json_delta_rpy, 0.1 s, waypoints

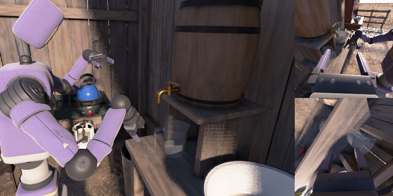R 404 -112 177, 48 25 -84, 50 71 50, 54. L 332 190 409, 33 -94 -10, -94 -31 -12, 68. Camera 173 -754 566, 36 87 -33, 93 -37 2

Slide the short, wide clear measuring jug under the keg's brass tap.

{"right": {"position": {"x": 20.6, "y": 27.6, "z": -20.2}, "rotation": {"roll": -11.2, "pitch": -0.1, "yaw": 6.8}}, "left": {"position": {"x": -0.1, "y": -0.1, "z": -0.1}, "rotation": {"roll": 0.0, "pitch": -0.1, "yaw": 0.0}}}
